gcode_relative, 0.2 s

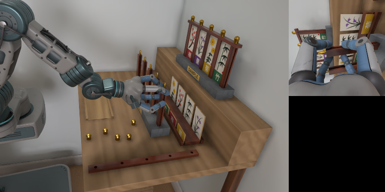R 605 -235 181, 97 -6 -22, -11 72 -68, 42, tips 0 -31 156, 31 0 157, 0 29 157, -30 0 157. Base. Camera 250 -878 595, 35 79 -50, 93 -36 9

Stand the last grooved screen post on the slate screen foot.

G91 G1 X0.0 Y0.0 Z0.0 A0.0 B0.0 C0.0 S45.0
M100 (middle) 0.0 3.7 0.1
M100 (ring) -2.7 0.0 0.1
